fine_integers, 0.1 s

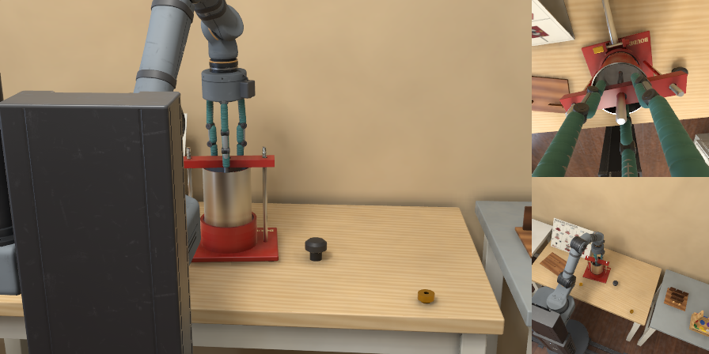R 571 -79 224, 0 0 -100, 58 -81 0, 52. Base. Camera -1083 -338 723, 95 10 -31, 10 -100 -1
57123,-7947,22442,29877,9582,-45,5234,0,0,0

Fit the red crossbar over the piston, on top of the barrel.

57123,-7946,22442,29872,9593,-52,6751,0,-24,1
